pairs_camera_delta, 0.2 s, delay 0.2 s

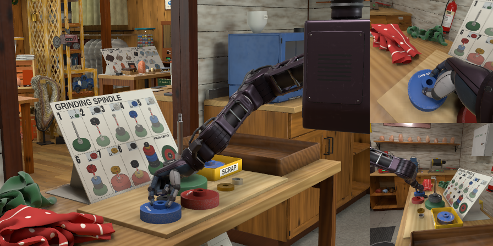R -58 192 1337, -21 93 -29, -89 -6 45, 16, tips 13 20 104, 14 60 105, 5 37 58, -8 34 52, -18 33 47. Base. Camera 1325, -2 -99 -17

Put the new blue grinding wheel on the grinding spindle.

position x=+1 y=-20 z=+0 rotation rx=+0.1 ry=+0.1 rz=+0.0 grip=-15 thumb thumb_x=+4 thumb_y=+36 thumb_z=-16 index index_x=+5 index_y=-36 index_z=-18 middle middle_x=+0 middle_y=+0 middle_z=-4 ring ring_x=+0 ring_y=+0 ring_z=-3 little little_x=+0 little_y=+0 little_z=-1 | base forward=+0 left=+0 turn_left=+0.0
